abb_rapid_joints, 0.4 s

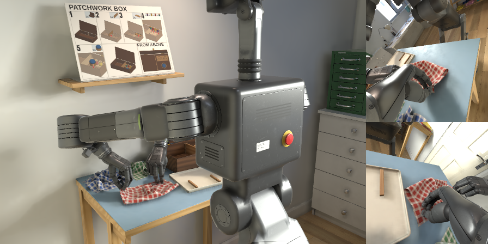R joints 70 8 -88 52 114 -76 -94, 456 27 16, -3 3 -100, -65 76 4, 4, tips 16 40 124, 24 59 126, 6 59 125, -10 40 63, -21 40 56. L joints 79 39 -101 69 127 -80 -110, 447 210 42, -2 -2 -100, 65 76 -3, 0, tips 16 -43 122, 23 -57 124, 6 -54 123, -10 -43 56, -22 -42 51. Torso joints 320. Base. Camera -632 683 604, 79 -56 -26, -58 -81 -2
T_ROB_R: MoveAbsJ [70.0,7.8,-87.7,52.5,113.9,-76.1,-93.9], vmax, fine, tool0;
T_ROB_R: g_MoveTo 3.7;
T_ROB_R: Set_thumb [15.7,40.2,124.4];
T_ROB_R: Set_index [24.5,58.9,125.6];
T_ROB_R: Set_middle [6.3,58.9,125.0];
T_ROB_R: Set_ring [-9.7,39.9,62.5];
T_ROB_R: Set_little [-21.0,39.7,56.0];
T_ROB_L: MoveAbsJ [79.4,38.9,-100.9,69.1,126.5,-79.8,-109.8], vmax, fine, tool0;
T_ROB_L: g_MoveTo 0.0;
T_ROB_L: Set_thumb [16.2,-42.8,122.1];
T_ROB_L: Set_index [22.8,-57.2,124.4];
T_ROB_L: Set_middle [6.1,-54.3,123.4];
T_ROB_L: Set_ring [-10.1,-42.8,55.7];
T_ROB_L: Set_little [-21.9,-41.9,50.9];
Set_torso [320.2];
Set_base [0.0,0.0,0.0];

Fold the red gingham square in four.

T_ROB_R: MoveAbsJ [71.9,9.1,-89.2,55.1,116.3,-74.9,-92.1], vmax, fine, tool0;
T_ROB_R: g_MoveTo 32.8;
T_ROB_R: Set_thumb [15.2,22.6,125.1];
T_ROB_R: Set_index [23.3,70.4,125.7];
T_ROB_R: Set_middle [6.1,70.4,125.3];
T_ROB_R: Set_ring [-9.8,39.9,65.3];
T_ROB_R: Set_little [-20.9,39.6,59.4];
T_ROB_L: MoveAbsJ [79.5,38.9,-100.9,69.2,126.5,-79.8,-109.7], vmax, fine, tool0;
T_ROB_L: Set_thumb [17.2,-52.8,118.1];
T_ROB_L: Set_index [21.8,-51.1,122.3];
T_ROB_L: Set_middle [5.8,-50.5,121.7];
T_ROB_L: Set_ring [-10.6,-42.2,56.2];
T_ROB_L: Set_little [-21.2,-41.1,51.7];
Set_base [0.1,-0.2,0.0];
